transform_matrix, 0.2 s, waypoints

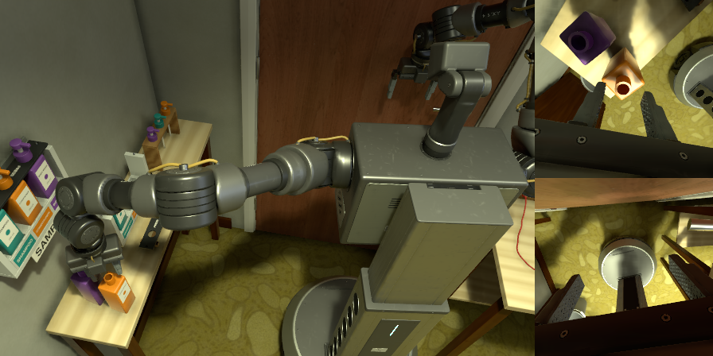R 452 -70 290, 0 0 -100, 0 -100 0, 110. L -140 749 183, 0 0 -100, 36 -93 0, 47. Base. Camera -594 380 1107, 64 -1 -77, 2 -100 3
right matrix: 1.000 0.000 0.000 0.452 0.000 -1.000 0.000 -0.070 0.000 0.000 -1.000 0.290; gripper: 0.110
left matrix: 0.932 0.363 0.003 -0.140 0.363 -0.932 0.003 0.749 0.004 -0.002 -1.000 0.183; gripper: 0.047
base: 0.000 0.000 0.000

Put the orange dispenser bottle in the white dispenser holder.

right matrix: 1.000 0.000 0.000 0.452 0.000 -1.000 0.000 -0.069 0.000 0.000 -1.000 0.290
left matrix: 0.932 0.364 -0.008 -0.140 0.364 -0.932 -0.003 0.750 -0.008 0.000 -1.000 0.160
